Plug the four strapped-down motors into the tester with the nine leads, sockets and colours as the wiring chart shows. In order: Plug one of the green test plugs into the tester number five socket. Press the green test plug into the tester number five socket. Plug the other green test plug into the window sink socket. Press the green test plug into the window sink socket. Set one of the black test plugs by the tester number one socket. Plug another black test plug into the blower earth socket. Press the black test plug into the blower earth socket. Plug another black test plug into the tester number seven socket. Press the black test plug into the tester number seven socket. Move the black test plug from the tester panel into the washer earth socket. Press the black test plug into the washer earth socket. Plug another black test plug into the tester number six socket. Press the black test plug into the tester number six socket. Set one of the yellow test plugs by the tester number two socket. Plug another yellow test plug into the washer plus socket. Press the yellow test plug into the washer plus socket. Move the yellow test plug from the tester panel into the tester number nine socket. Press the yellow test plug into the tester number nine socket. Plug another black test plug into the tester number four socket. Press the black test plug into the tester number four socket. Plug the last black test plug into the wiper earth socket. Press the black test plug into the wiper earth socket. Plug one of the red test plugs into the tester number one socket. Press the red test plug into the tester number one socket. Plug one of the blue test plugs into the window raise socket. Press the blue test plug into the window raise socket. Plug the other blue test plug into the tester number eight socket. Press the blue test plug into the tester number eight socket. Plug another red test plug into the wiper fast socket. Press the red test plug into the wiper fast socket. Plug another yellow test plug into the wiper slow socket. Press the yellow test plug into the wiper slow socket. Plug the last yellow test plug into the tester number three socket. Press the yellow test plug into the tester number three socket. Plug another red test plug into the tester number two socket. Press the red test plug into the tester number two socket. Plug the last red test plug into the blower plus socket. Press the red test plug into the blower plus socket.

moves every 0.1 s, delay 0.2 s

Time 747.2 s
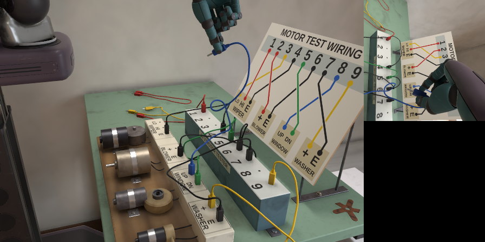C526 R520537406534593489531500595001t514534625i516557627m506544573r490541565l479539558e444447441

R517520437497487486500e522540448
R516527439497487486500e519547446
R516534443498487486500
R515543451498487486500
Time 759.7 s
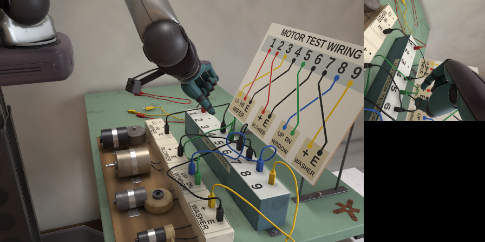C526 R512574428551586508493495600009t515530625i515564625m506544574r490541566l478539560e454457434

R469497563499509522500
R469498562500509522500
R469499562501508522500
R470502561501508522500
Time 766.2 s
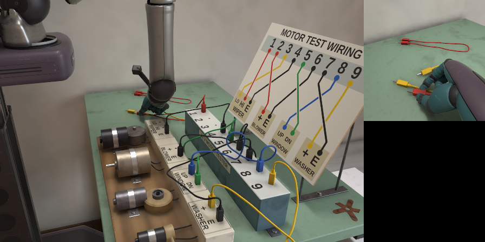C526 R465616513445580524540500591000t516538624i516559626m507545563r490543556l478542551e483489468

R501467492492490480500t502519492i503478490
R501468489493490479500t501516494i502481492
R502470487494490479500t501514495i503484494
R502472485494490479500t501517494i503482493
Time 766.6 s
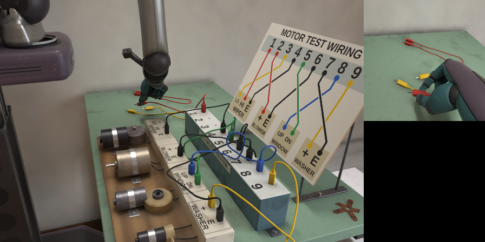C526 R466605510463592512530500595000t515537624i516558626m507545563r490543556l478542551e473472470

R503473483494489478500i503483493
R504475481495489478500t501516494i503484494
R505478479496490478500t501514495i502485495
R506481476497490478500t501510497i502490497l500500499
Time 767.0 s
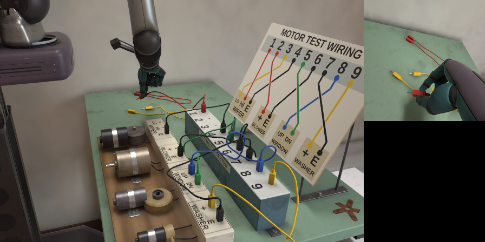C526 R468596504487599502518500598000t515536624i516558626m507545563r490543556l478542551e462458468

R506484474498490478500
R507487473498490478500
R508491472499490478500t500509497
R509494470499490478500
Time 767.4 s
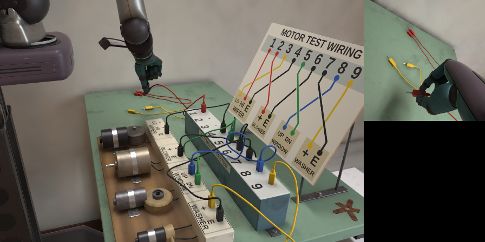C526 R471590496513599500506500600000t515536624i516558626m507545563r490543556l478542550e455452464

R509496470500489478500i501490497l501500501
R509498469500490477500
R509501469501490477500
R509503469502490477500t501509498
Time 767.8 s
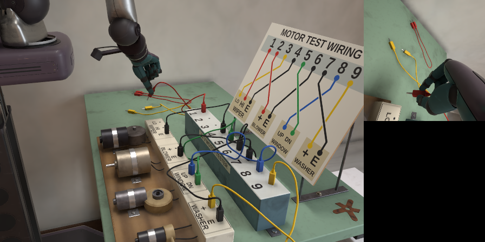C526 R476588486538592503494500600000t514536624i516558626m507545563r490543556l478542551e455452459

R509506469503490478500
R509509469503490478500
R509513470504490478500t501508497i501491497
R507518473505490478500t501507498i501492498m500500501r500500501l500499501
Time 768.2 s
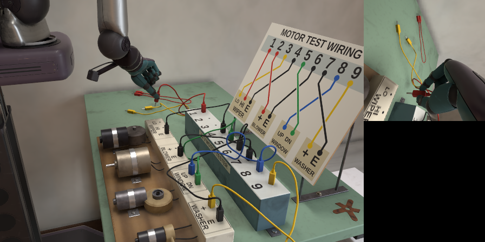C526 R480589476560579511482500598001t514536625i516558626m507545563r490543556l478542551e462459449

R506522477505490479500t501506498i501493498m500499502
R504525484504492484500m500499503r500499502l500499502
R502524490502495490500
R500517495i501494498m500500502r500499502
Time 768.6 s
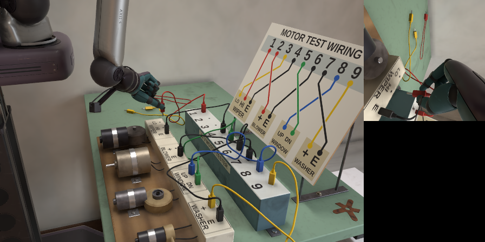C526 R484596469575562523471500596001t514536624i516558626m507544565r490542558l478541552e471475436

R499509498
hold
Rt502508498i501493498
Ri501492497m500500499r500500499l501500500
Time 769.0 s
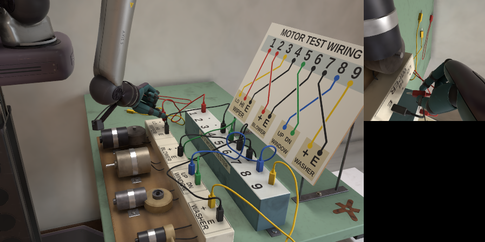C526 R484600467577559525469500595001t514536624i516558626m507544567r490541559l478541553e474481433

Rt501509497i501491497r500501499
Rm500500498r500501498l501500499
Rt501510497
Rt501511497i502489497m500501498r499501498l500501498
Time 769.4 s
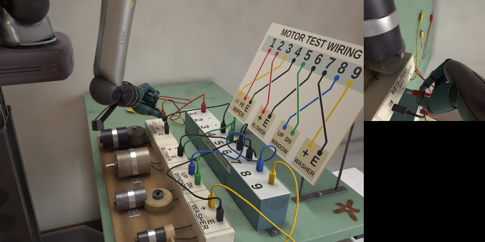C526 R484600467577559525469500595000t514536624i516558626m507544566r490542558l479541553e474481433

Rt501512496i502488496
R499499500501500500500m500501498
R499500499504500503500t501510497i501489497r500500499
R499501498507500506500i502490497
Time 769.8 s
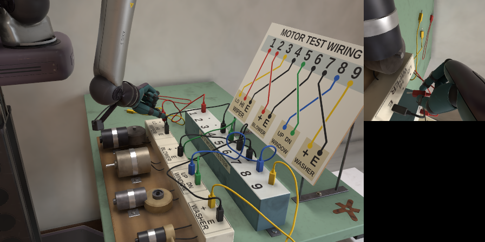C526 R484600467577559525469500595000t514536624i516558626m507545564r490543557l478542551e474481433

R500502497509500508500i502491497
R499503498510500509500t501508498
R499504498508500507500i501493498m500499501
R499504499m500499502r500500501l500500501
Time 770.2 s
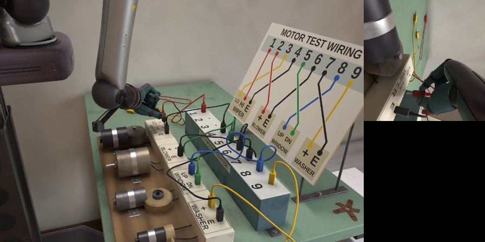C526 R484601467572563530470489595001t514536624i517558626m507545563r490543556l478542551e474483431

R499505500
R499505500t501507498
R499504500t501506498m500500501r500499501l501499501
Ri500493497m500500501r500499501
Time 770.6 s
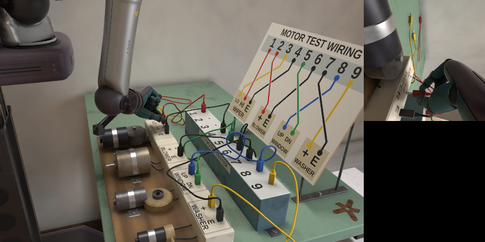C526 R484603467569564533470484594000t514536624i516559626m507544565r490543557l478542552e475486430

R499501500t501505499i500493498m500500502r500499502l501499502
Rt502506498
Rt502509497i502490497l500500501
Rt502511496i502488496m500500499r500501498l500501499
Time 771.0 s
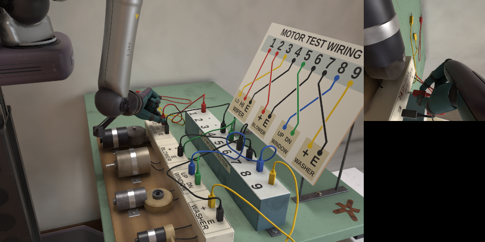C526 R484603467570564533470484594001t514536624i516559626m507544566r490541559l479540554e475486430

Rt502515495i503483494m500500498l500501498
R499499500t503521492i504479491m500500497
R499499499t503524491i504476490r500501498
R499500498t503525489i502474487m500501498l500500499
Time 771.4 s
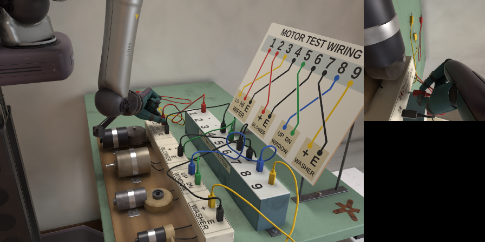C526 R484603467570564533470484594000t514537624i518558626m507544565r490542557l478541552e475486430

R500502497t504523490
Rt508522490
R499502500t512516494i501483493
R499502500t513509498i499491497
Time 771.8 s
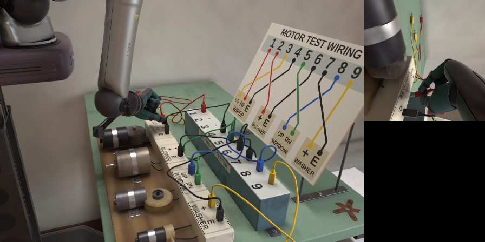C526 R484604466570564533470484594000t507540622i518555625m507545563r490543556l478541551e475487430

R499502500t514510497
R499503500t514512496i500488495
Rt513515495i503484494
R499503501t510518494i503481493
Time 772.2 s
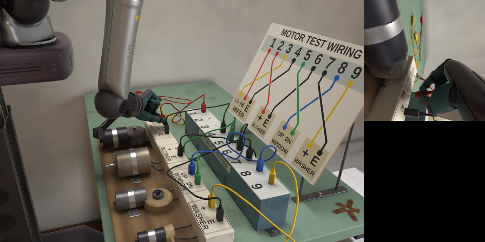C526 R484604466570564533470484594000t511538623i516558626m507545563r490543556l478541551e475487429

Rt503520493i504477491
Rt503522491i504475489
Rt504525489i506472487
Ri505472487
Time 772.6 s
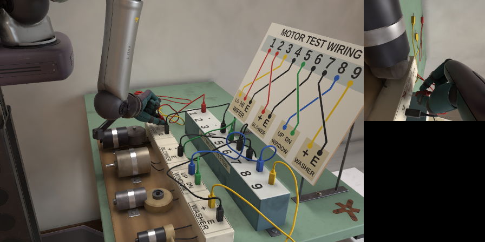C526 R483605466570564533470484594000t513538624i516559626m507545563r490543556l478541551e475488429

hold
hold
R500496501
R500492502t506522491i505474489
